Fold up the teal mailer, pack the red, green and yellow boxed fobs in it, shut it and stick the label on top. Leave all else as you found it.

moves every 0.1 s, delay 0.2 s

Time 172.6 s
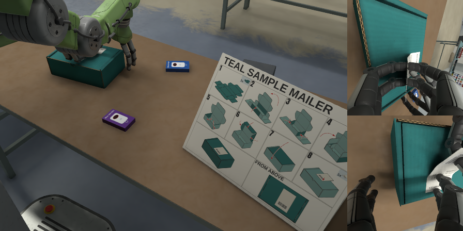C542 R445661513472595512412470538126t519427646i518575646m482574646r482427646e440596432 L418653510525577559531436570000t518510629i518497628m482497629r482509629e335605434

hold
Ri500495502
Rm500498501
Ri500494502
hold
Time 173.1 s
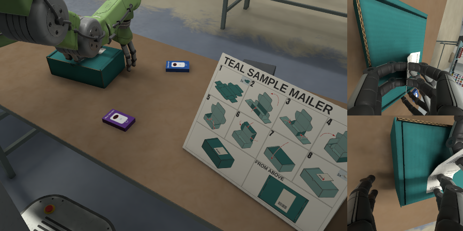C542 R445662513472595512413469538126t519427647i518576645m482574646r482427646e440597432 L418653510525577559531436570000t518510629i518497628m482497629r482509628e335605434

Ri500493503m500498501 L500500500
L501500501
Ri500493503m500498501
Ri500493503
Ri500492503
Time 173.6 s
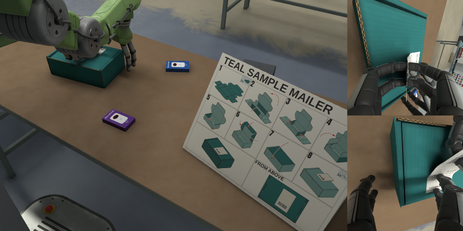C542 R445661513472595512413469538126t519427647i518575646m482573647r482427646e440597432 L418653510525577559531436570000t518510629i518497628m482496629r482509628e335605435

hold
Rm500498500 Lt500498498i500502499m500502499r500497498
Ri500492503 Lt500500501i500501500m500501500r500499500
Ri500491503 Lt500501500i500499500m500499500r500501500
R500503498 Lt500502500i500498500m500498500r500502500
Lt500502500i500498500m500498500r500502500
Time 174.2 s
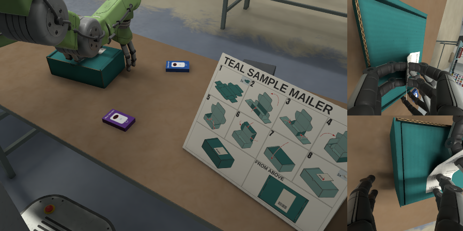C542 R444661513471595512413469538126t519427647i518574646m482573646r482427646e440597432 L418653510526577559531436570000t518510629i518497628m482496629r482509629e335605435

Ri500491503m500498501 Lt500503500i500497500m500497500r500503500
Lt500508501i500486501m500487501r500509501
Lt500508501i500485501m500485500r500510501
Li500489501m500488500r500507501
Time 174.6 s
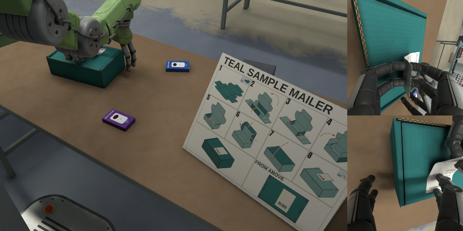C542 R444662513472595512413469538126t519427647i518573647m482573646r482427646e440597432 L418653511526577559531436570005t518514630i518493629m482492630r482513629e335605435

Lt500502500i500495501m500495501r500502501
Rm500497502 Lm500499501
Ri500493502
hold
